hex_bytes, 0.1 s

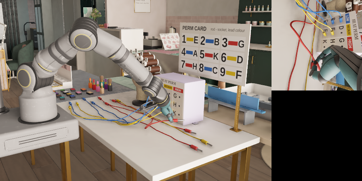R 153 423 1131, 48 87 -9, 13 4 99, 4, tips 15 27 90, 15 49 92, 6 37 52. Base. Camera 486, 0 25 97, 100 0 0

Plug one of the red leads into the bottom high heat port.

8508657D67997FD73CFFF800800800800800800800800800800800800
